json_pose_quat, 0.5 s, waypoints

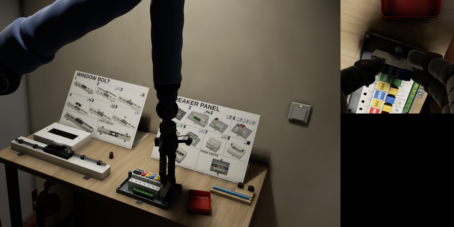R 126 -786 97, -6 -12 -99, -96 27 2, 35, tips 0 -30 177, 15 24 177, -15 32 178. Base. Camera -966 -582 829, 90 -15 -40, -12 -99 9
{"arm": {"position": [0.126, -0.786, 0.097], "rotation": [0.061, 0.604, -0.794, 0.031], "gripper": 0.035, "thumb": [0.000, -0.030, 0.177], "index": [0.015, 0.024, 0.177], "middle": [-0.015, 0.032, 0.178]}, "base": [0.000, 0.000, 0.000]}

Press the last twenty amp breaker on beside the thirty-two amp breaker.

{"arm": {"position": [0.130, -0.784, 0.092], "rotation": [0.044, 0.605, -0.795, 0.013], "gripper": 0.020, "thumb": [0.000, -0.025, 0.175], "middle": [-0.015, 0.024, 0.177]}}
